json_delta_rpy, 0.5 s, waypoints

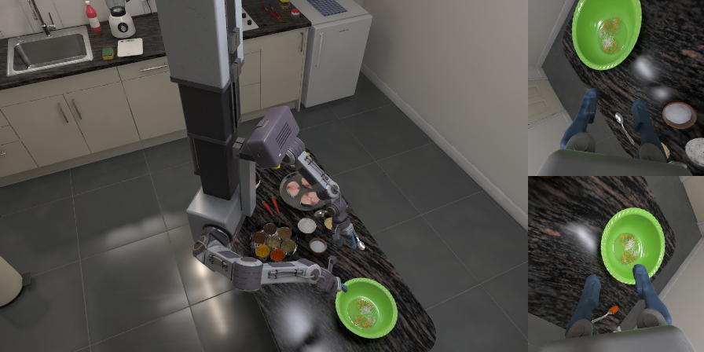R 498 -154 1021, 36 32 -87, 88 20 44, 47. L 500 45 1023, 43 -28 -86, -85 19 -49, 47. Base. Camera 421 -783 2305, -20 62 -76, 95 32 1

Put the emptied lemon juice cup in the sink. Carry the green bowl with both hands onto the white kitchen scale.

{"right": {"position": {"x": -0.4, "y": 1.7, "z": -0.3}}, "left": {"position": {"x": -0.4, "y": 1.7, "z": 0.0}}, "base": {"forward": 26.5, "left": -46.8, "turn_left": -4.2}}
